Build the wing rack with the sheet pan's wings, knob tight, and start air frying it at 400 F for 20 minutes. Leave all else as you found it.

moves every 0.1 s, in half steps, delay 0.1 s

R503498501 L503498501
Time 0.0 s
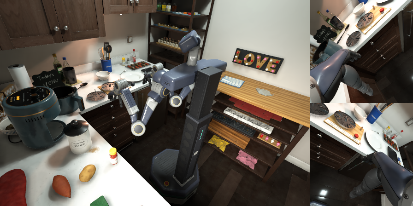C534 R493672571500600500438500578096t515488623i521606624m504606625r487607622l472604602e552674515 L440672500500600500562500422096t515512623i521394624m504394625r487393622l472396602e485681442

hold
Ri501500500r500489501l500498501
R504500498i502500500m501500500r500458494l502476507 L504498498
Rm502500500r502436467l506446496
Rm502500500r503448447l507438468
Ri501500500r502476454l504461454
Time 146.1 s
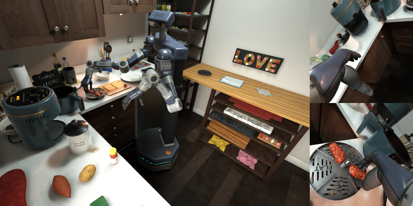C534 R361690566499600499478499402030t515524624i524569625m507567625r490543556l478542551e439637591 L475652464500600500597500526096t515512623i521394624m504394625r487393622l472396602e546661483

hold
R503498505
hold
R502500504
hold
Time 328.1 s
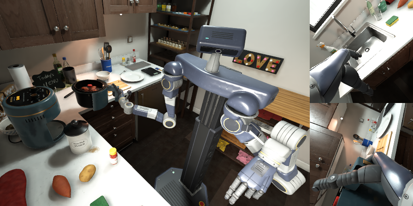C534 R427654517408471526522516596042t595477582i519535578m505533575r491531570l476536569e539683467 L586634323500600500579500561096t515512623i524395624m506394625r490460566l479461560e647648343

R494498501493500513500 B510490498
B516484497
hold
hold
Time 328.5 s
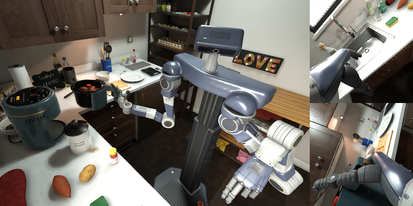C534 R418657519407473526522515596042t595477582i519535578m505533575r491531570l476536569e534683468 L576634324501600500580499560096t515512623i524395624m506394625r490460566l479461560e641648343

hold
hold
hold
hold
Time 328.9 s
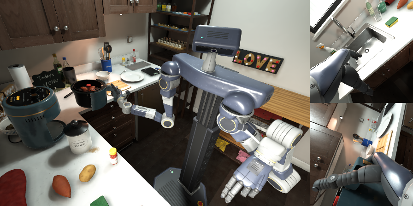C534 R423654518408471526522516596042t595477582i519535578m505533575r491530570l476536569e535682467 L582634324499600500580500561096t515512623i524395624m506394625r490460566l479461560e642648344

hold
hold
hold
hold
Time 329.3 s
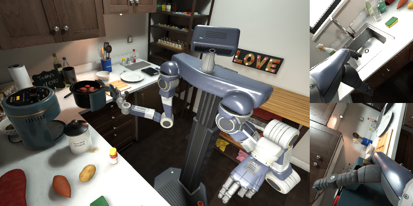C534 R420656519407472526523515596042t595477582i519535578m505533575r491530570l476536569e535683468 L579634324501600500580500560096t515512623i524395624m506394625r490460566l479461560e642648344

R510488497494500514500
R504490498
hold
hold
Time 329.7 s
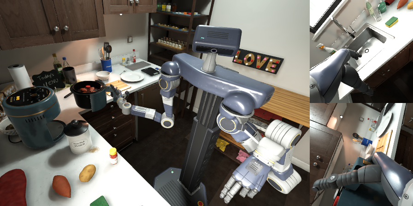C534 R420656518407473526523515596042t595477582i519535578m505533575r491530570l476536569e535683468 L580634324500600500580500560096t515512623i524395624m506394625r490460566l479461560e642648344

L504500500
L506500499
hold
hold
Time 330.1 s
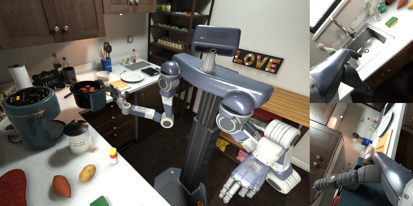C534 R420656518407473526523515596042t595477582i519535578m505533575r491530570l476536569e535683468 L579634324500600500580500560096t515512623i524395624m506394625r490460566l479461560e642648344

hold
hold
R505486497494498514500 L504482500t500495501i500508501m500505500e510476490
R503484494494496514500 L506460499e517450477
R502484492495492512500 L508434498i500507501m500505500e520424465
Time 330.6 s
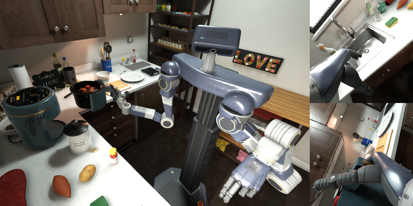C534 R420656518407473525522514597042t595477582i519535578m505533575r491530570l476536569e535682467 L579631324501600500580500560096t515510624i524399625m506396625r490460566l479461560e644642341

R501484488495488512500 L504414500t500493500i500505500m500505500e522400461
R501484484497486511500 L490404503497506504500i500505500m500505500e526386473
R499482480497486511500 L470408507495516507500t500494500m500505500e507398471
R497482481496484509500 L442440515490528512500t500494500i500504500m500505500e473448458
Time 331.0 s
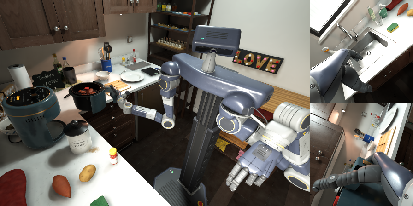C534 R419656515404475516513512598042t595477582i519535578m505533575r491530570l476536569e537682465 L577612324499600498582502558082t515502624i524407626m506403625r490460566l479461560e647619334

R497482481497484506500 L416478522487540518500t500493500i500505500m500505500e452502453
R499482480497484506500 L405498526486544521500t500494500m500505500e442524454
R498484479495482507500 L404502528487544523500t500494500i500504500m500505500e439534458
R496480480495482507500 L406502536490544524500t500494500i500505500m501505500e432534461
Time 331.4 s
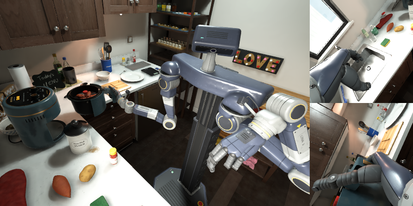C534 R417656510402480503502508600042t595477582i519535578m505533575r491530570l476536569e540682462 L556607330485598491594517530070t515495624i524412625m506408625r490460566l479461560e635621324

R497480481495484507500 L406502545493542524500t500494500m501505500e428534466
R498482483495484507500 L407500551494540523500t500495500i500505500m500505500e427530469
R499482485495484507500 L409500555496536522500t500495500i500505500m500505500e420528472
R499480485494488506500 L412502560497532520500t500496500i500505500m500505500e407530475
